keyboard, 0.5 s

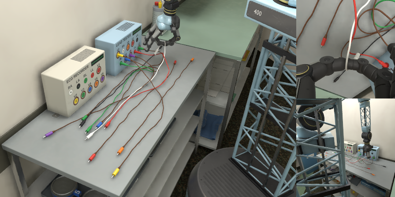R 110 676 1446, -7 99 10, -98 -5 -17, 0, tips 0 -10 157, 30 95 177, 0 6 159, -30 95 176. Base. Camera 790, 2 57 82, 100 -4 0

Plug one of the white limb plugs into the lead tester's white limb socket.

> d2 f2 w8 e9
